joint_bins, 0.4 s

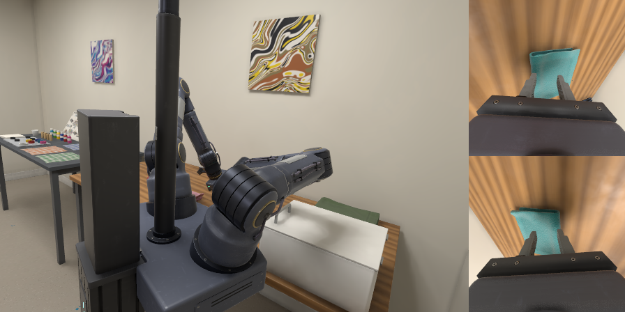R joints -10 89 53 88 -113 62 0, 455 209 81, 40 26 -88, -86 -23 -46, 41. L joints 44 35 17 126 -151 16 34, 423 326 81, 47 -4 -88, 86 23 45, 42. Torso joints 591. Base. Camera -289 -577 550, 62 75 -23, 78 -62 8

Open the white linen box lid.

126 123 129 132 129 136 141 96 128 128 128 128 128 128 128 97 128 128 128 128
